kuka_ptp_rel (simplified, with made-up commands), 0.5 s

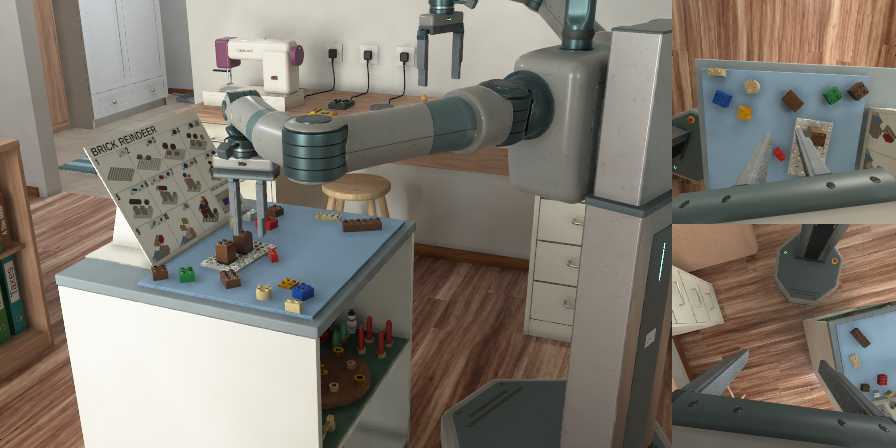R joints 117 33 -89 109 -63 97 -102, 506 -126 330, 0 0 -100, 0 100 0, 128. L joints 98 86 -97 110 90 -90 -33, 457 562 110, 1 0 -100, 84 55 1, 41. Torso joints 589. Camera -719 1439 685, 67 -65 -36, -70 -72 -2

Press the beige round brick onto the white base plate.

R: PTP_REL {A1 -0.05, A2 -0.01, A3 -0.02, A4 -0.10, A5 -0.03, A6 0.01, A7 -0.10}
L: PTP_REL {A1 -4.24, A2 11.23, A3 -1.33, A4 4.16, A5 -2.98, A6 4.90, A7 3.02}
